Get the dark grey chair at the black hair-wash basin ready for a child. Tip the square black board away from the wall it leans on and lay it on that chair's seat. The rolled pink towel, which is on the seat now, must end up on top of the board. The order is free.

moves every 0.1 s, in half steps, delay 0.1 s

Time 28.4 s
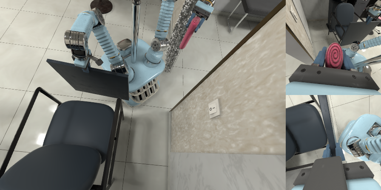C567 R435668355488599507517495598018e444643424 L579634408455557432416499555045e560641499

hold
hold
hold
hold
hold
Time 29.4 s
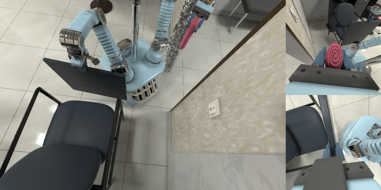C567 R433667355489599508518494598018e445642423 L579634408455557432416499555045e560641499

hold
R482474497503498499500e510494491
R462464493e522484479
R450454486504498500500e532474463
R449450482506498502500e538470453
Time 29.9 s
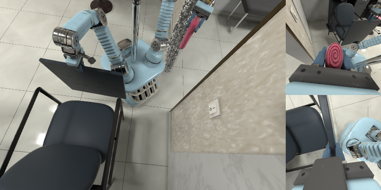C567 R427664354490599509515493599018e448639419 L579634408455557432416499555045e560641499

R453446472506496502500e538470438
R457446463504496500500e531474424
R465448447502496501500e515482415
R470450436502494501500e501490412
R477454424499494502500e499494407
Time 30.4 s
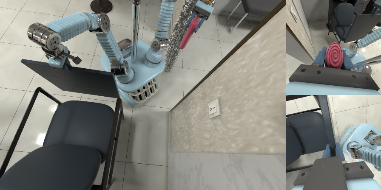C567 R417654343489599510510491599018e453633401 L579634408455557432416499555045e560641499

R484458418497496501500e508496400
R489466409495498502500e508506395
R491472406493498501500e502514399
R491478406492498503500e496522403 Le504508502
R492480408490500503500e494526407
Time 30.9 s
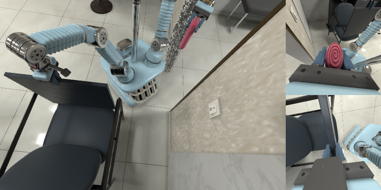C567 R413649320489599503508497600018e453633376 L579634408455557432416499555045e560641500

R493486415490500503500e494530420
R497490423490500503500e493532428
R497492428490500503500e493536432
R495496433489502500500e489538437
R498506447490502498500e496524468
